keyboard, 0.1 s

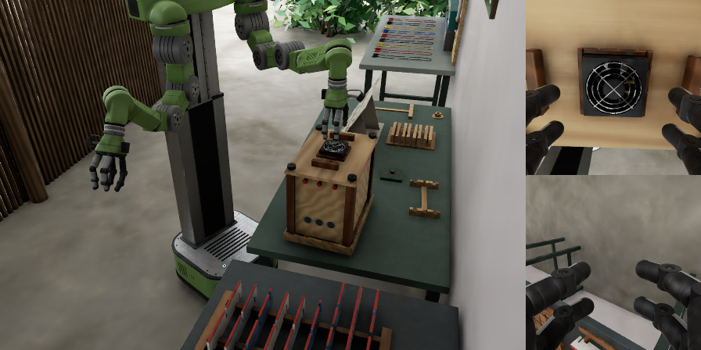R -488 734 1126, -16 82 -55, 22 57 79, 37, tips 18 -26 147, 18 27 146, -18 26 147, -18 -26 146. L 215 702 1380, 0 100 0, -38 0 -92, 92, tips 19 55 146, 18 -54 147, -18 -54 147, -18 54 146. Base. Camera 1085, -2 54 84, 100 4 0

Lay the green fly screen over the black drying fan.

R> a1 w1 x1 L> a1 r1 w1 B 8 0 0.0
